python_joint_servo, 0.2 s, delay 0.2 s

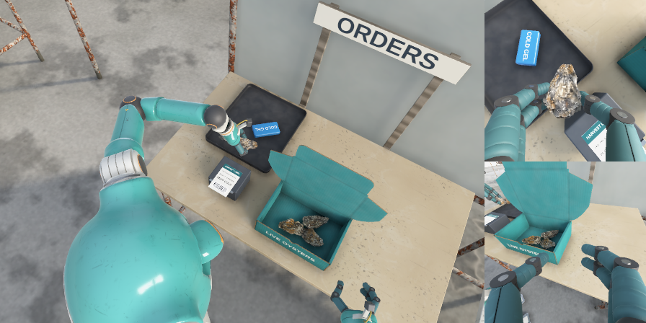R joints 25 45 12 109 87 -76 56, 495 -255 1005, 49 72 -50, 83 -56 0, 50, tips 0 -34 145, 12 33 147, -12 33 147. L joints 20 68 -6 128 59 -86 124, 427 341 925, 45 -4 -89, -16 -99 -3, 35, tips 0 25 145, 12 -29 146, -12 -24 146. Torso joints 477. Base. Camera 82 -283 2031, 25 44 -86, 91 -40 5
right.servo_j([0.432, 0.789, 0.204, 1.910, 1.510, -1.331, 0.984])
right.gripper.move(0.050)
right.move_thumb(0.000, -0.034, 0.145)
right.move_index(0.012, 0.033, 0.147)
right.move_middle(-0.012, 0.033, 0.147)
left.servo_j([0.357, 1.187, -0.102, 2.234, 1.025, -1.496, 2.156])
left.gripper.move(0.035)
left.move_thumb(0.000, 0.025, 0.145)
left.move_index(0.012, -0.029, 0.146)
left.move_middle(-0.012, -0.024, 0.146)
torso.move(0.477)
base.move(0.000, 0.000, 0.000)

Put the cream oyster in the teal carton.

right.servo_j([0.432, 0.789, 0.204, 1.908, 1.511, -1.331, 0.983])
right.move_thumb(0.000, -0.035, 0.146)
left.servo_j([0.585, 1.100, -0.250, 2.352, 1.182, -1.629, 2.158])
left.gripper.move(0.020)
left.move_thumb(0.000, 0.010, 0.140)
left.move_index(0.012, -0.013, 0.142)
left.move_middle(-0.012, -0.016, 0.144)
